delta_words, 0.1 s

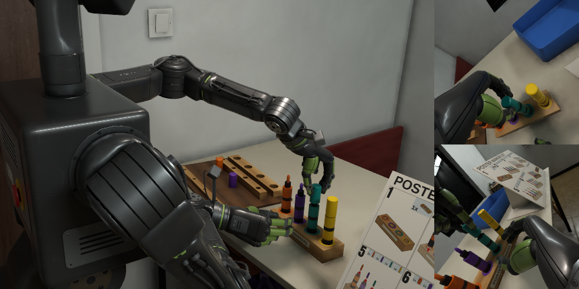R 163 561 969, 77 28 58, 60 0 -80, 33, tips 15 23 124, 24 70 125, 6 71 125, -10 40 66, -22 39 59. L 246 492 999, 1 100 -2, -86 0 -51, 17, tips 16 -31 124, 23 -63 125, 6 -63 125, -10 -43 56, -22 -41 51. Base. Camera 1405, 1 36 93, 100 -2 0

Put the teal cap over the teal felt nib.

R right 0 close 1t500500500i500501500m500500500r500500499l500500500 L down 2 tipaway 2 close 15t501485496i499509497m500507497r500501500l500500500 B500500500
